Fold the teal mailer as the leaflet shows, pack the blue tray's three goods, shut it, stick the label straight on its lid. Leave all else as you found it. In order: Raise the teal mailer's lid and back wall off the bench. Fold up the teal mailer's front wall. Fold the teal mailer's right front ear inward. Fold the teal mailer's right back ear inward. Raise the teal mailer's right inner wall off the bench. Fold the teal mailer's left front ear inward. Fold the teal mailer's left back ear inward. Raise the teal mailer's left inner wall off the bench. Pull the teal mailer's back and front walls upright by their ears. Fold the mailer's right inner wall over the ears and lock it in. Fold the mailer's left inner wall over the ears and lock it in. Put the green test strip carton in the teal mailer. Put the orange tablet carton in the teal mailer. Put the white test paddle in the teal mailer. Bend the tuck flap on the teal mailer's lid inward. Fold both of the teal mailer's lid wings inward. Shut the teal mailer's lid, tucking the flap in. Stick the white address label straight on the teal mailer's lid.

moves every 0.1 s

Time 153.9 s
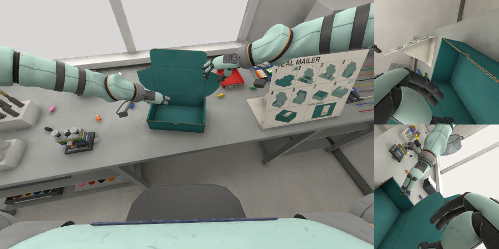C558 R524586351482594530404476517030t513518604i518560605m504561605e601513294 L473618351509586551400507506029t512481605i518440605m503440605e400534301 E499555

B490457531
B489454534
B488450537
B487446540
B487442542
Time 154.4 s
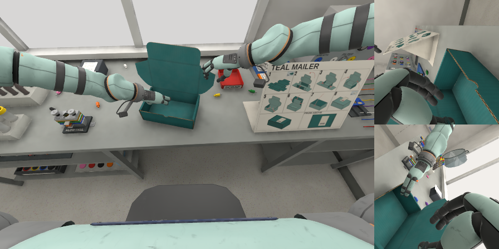C558 R524586352482594530404476517030t513518604i518560605m504561605e600513294 L473618351509586551400507506029t512481605i518440605m503440605e399534302 E499555

B486439544
B486437546
B486435547
B485433549
B484431550
